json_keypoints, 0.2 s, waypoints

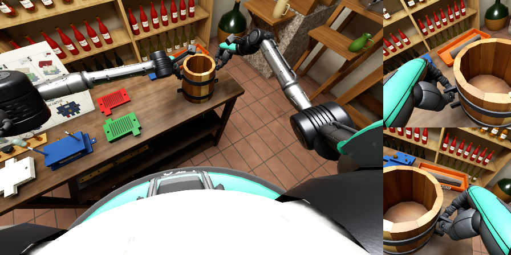R 614 -204 976, -3 33 -94, 98 21 4, 0, tips 15 36 124, 16 55 126, 6 45 63, -10 43 56, -22 41 51. L 576 -29 975, 12 -33 -94, -98 -21 -5, 0, tips 15 -40 124, 16 -58 126, 6 -45 63, -10 -43 56, -22 -42 51. Base. Head -8 62. Camera 66 -9 1459, 46 -7 -89, -14 -99 0
{"right": {"points": [617.5, -242.7, 1089.7, 604.0, -205.7, 975.9, 623.5, -201.5, 976.7], "thumb": [15.0, 36.2, 124.2], "index": [16.2, 54.9, 125.8], "middle": [6.2, 44.7, 63.2], "ring": [-10.4, 42.7, 55.5], "little": [-21.9, 41.4, 50.6]}, "left": {"points": [561.0, 11.2, 1087.5, 566.2, -30.7, 974.7, 585.7, -26.5, 975.8], "thumb": [15.2, -39.8, 123.8], "index": [16.4, -58.4, 125.5], "middle": [6.4, -44.8, 62.6], "ring": [-9.8, -43.0, 56.0], "little": [-21.7, -41.7, 50.7]}, "base": [0.0, 0.0, 0.000], "head": [-0.141, 1.081]}

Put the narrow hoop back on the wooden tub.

{"right": {"points": [618.4, -241.7, 1088.0, 604.1, -204.9, 974.2, 624.8, -200.4, 975.1], "thumb": [15.5, 33.7, 124.2], "index": [16.2, 56.9, 125.8], "middle": [6.2, 44.7, 63.1], "ring": [-9.8, 42.1, 56.0], "little": [-21.3, 41.0, 51.2]}, "left": {"points": [561.7, 11.5, 1086.4, 566.6, -30.4, 973.6, 586.1, -26.1, 974.6], "thumb": [15.2, -37.3, 123.8], "index": [16.3, -59.6, 125.5], "middle": [6.3, -45.0, 63.3], "ring": [-10.0, -42.4, 55.9], "little": [-21.2, -41.2, 51.0]}, "base": [0.1, 0.3, 0.000]}
